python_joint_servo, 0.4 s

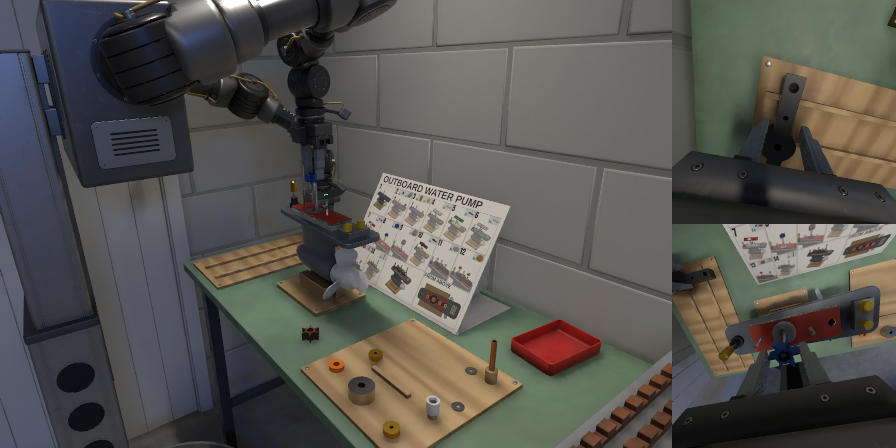R joints 108 4 -109 108 -67 11 12, 449 -31 312, 1 0 -100, 3 -100 0, 41. L joints 78 11 -127 47 -52 16 48, 628 239 64, 0 0 -100, -100 -4 0, 42. Torso joints 855. Base. Camera -77 -959 560, 50 80 -34, 84 -54 -3
right.servo_j([1.882, 0.064, -1.909, 1.878, -1.175, 0.196, 0.204])
right.gripper.move(0.041)
left.servo_j([1.367, 0.188, -2.224, 0.822, -0.903, 0.285, 0.839])
left.gripper.move(0.042)
torso.move(0.855)
base.move(0.000, 0.000, 0.000)

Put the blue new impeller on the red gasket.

right.servo_j([1.857, 0.064, -1.920, 1.871, -1.165, 0.176, 0.196])
right.gripper.move(0.036)
left.servo_j([1.367, 0.189, -2.224, 0.823, -0.903, 0.284, 0.840])
